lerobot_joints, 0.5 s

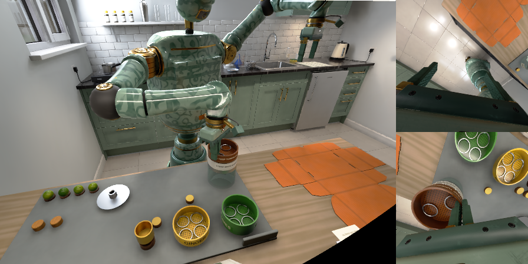R joints 85 47 -85 111 -133 109 15, 445 -206 984, 1 0 -100, 23 -97 0, 4. L joints -9 135 18 96 164 -101 49, 424 392 1232, 0 0 -100, 0 -100 0, 110. Torso joints 358. Base. Camera 781 -557 1366, -66 55 -51, 64 77 -2
{"right_j1.pos": 85.1, "right_j2.pos": 47.3, "right_j3.pos": -84.8, "right_j4.pos": 110.9, "right_j5.pos": -133.2, "right_j6.pos": 108.8, "right_j7.pos": 15.1, "right_grip.pos": 4, "left_j1.pos": -8.6, "left_j2.pos": 134.8, "left_j3.pos": 18.0, "left_j4.pos": 96.3, "left_j5.pos": 163.9, "left_j6.pos": -101.4, "left_j7.pos": 48.7, "left_grip.pos": 100, "t1.pos": 358.1, "forward.pos": 0.0, "left.pos": 0.0, "turn_left.pos": 0.0}

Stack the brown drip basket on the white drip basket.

{"right_j1.pos": 84.7, "right_j2.pos": 47.2, "right_j3.pos": -84.9, "right_j4.pos": 110.6, "right_j5.pos": -133.4, "right_j6.pos": 108.4, "right_j7.pos": 15.2, "right_grip.pos": 16, "left_j1.pos": -8.6, "left_j2.pos": 134.8, "left_j3.pos": 18.0, "left_j4.pos": 96.3, "left_j5.pos": 163.9, "left_j6.pos": -101.3, "left_j7.pos": 48.7, "left_grip.pos": 100, "t1.pos": 358.2, "forward.pos": 0.0, "left.pos": 0.1, "turn_left.pos": 0.0}
